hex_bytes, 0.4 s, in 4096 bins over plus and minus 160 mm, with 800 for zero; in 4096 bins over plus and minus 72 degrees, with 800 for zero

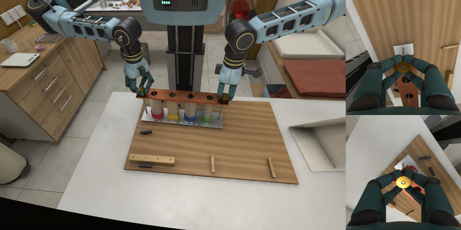R -141 444 512, 0 100 1, 77 -1 64, 3, tips 19 -10 130, 19 10 130, -19 10 130, -19 -9 130. L 171 444 464, 0 100 0, -31 0 -95, 1, tips 19 8 130, 19 -9 130, -19 -9 130, -19 10 130. Base. Camera 608, -3 76 65, 100 4 0

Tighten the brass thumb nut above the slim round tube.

8067F58027FF7FDD52FFF8038147FA8007EF80080080080080080F7FF7F68007FF807802D6EFFF7FE8048048007F28018007FD802800800800800800800
